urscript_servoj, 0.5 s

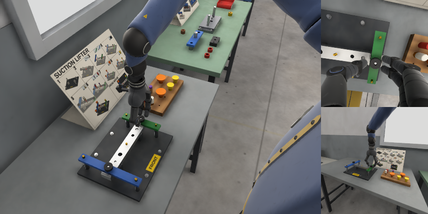R joints 115 16 -130 113 -53 10 -107, 669 -30 107, 0 -1 -100, 33 -94 1, 37, tips 0 -31 177, 15 29 178, -15 29 178. Torso joints 755. Base. Camera 180 466 856, 43 -56 -71, -79 -61 0
servoj([2.0055, 0.2772, -2.2629, 1.9772, -0.9166, 0.1778, -1.8716])
rq_move(193)
set_thumb([0.000, -0.031, 0.177])
set_index([0.015, 0.029, 0.178])
set_middle([-0.015, 0.029, 0.178])
set_torso([0.755])
set_base([0.000, 0.000, 0.0000])

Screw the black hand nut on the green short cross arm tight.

servoj([2.0717, 0.2304, -2.3653, 1.9983, -0.7903, 0.1879, -2.7766])
rq_move(207)
set_thumb([0.000, -0.026, 0.176])
set_index([0.015, 0.023, 0.179])
set_middle([-0.015, 0.024, 0.178])
set_torso([0.754])
set_base([0.000, 0.000, -0.0004])
